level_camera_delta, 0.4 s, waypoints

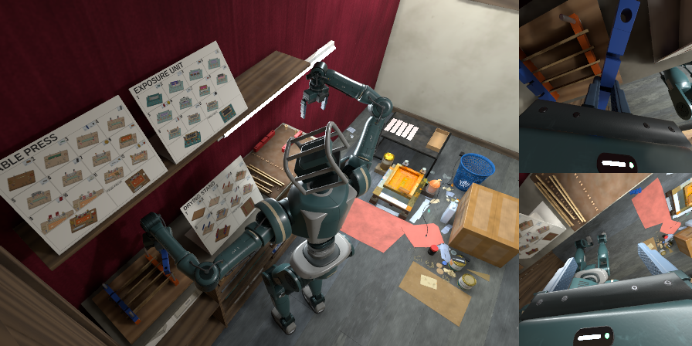R 242 932 1232, 0 100 0, 84 0 54, 110. L -418 1228 679, 1 100 0, 96 -1 29, 19. Base. Camera 1430, -1 74 67, 100 1 0

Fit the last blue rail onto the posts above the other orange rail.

R500501500 L480525505499448501481 B500500500
